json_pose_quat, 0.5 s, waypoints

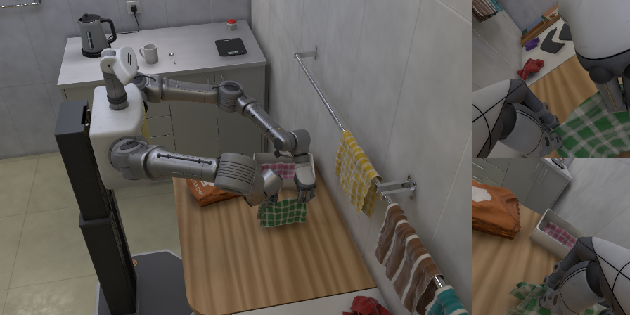R 550 -166 131, 0 0 -100, 33 94 0, 0, tips 16 38 135, 26 52 135, 3 53 135, -12 51 131. L 682 -173 131, 0 0 -100, -9 100 0, 0, tips 17 -41 134, 26 -56 136, 7 -56 135, -12 -51 131. Base. Camera 240 -1406 1400, 12 76 -63, 98 -18 -3
{"right": {"position": [0.550, -0.166, 0.131], "rotation": [0.002, 0.167, 0.986, 0.000], "gripper": 0.000, "thumb": [0.016, 0.038, 0.135], "index": [0.026, 0.052, 0.135], "middle": [0.003, 0.053, 0.135], "ring": [-0.012, 0.051, 0.131]}, "left": {"position": [0.682, -0.173, 0.131], "rotation": [0.000, -0.046, 0.999, 0.000], "gripper": 0.000, "thumb": [0.017, -0.041, 0.134], "index": [0.026, -0.056, 0.136], "middle": [0.007, -0.056, 0.135], "ring": [-0.012, -0.051, 0.131]}, "base": [0.000, 0.000, 0.000]}

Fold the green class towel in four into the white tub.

{"right": {"position": [0.549, -0.133, 0.139], "rotation": [0.002, 0.190, 0.982, 0.000], "thumb": [0.021, 0.074, 0.119], "index": [0.019, 0.033, 0.126], "middle": [0.005, 0.043, 0.130], "ring": [-0.012, 0.048, 0.129]}, "left": {"position": [0.684, -0.145, 0.139], "rotation": [0.002, -0.027, 1.000, 0.001], "thumb": [0.021, -0.074, 0.118], "index": [0.021, -0.035, 0.126], "middle": [0.006, -0.045, 0.130], "ring": [-0.012, -0.052, 0.131]}}
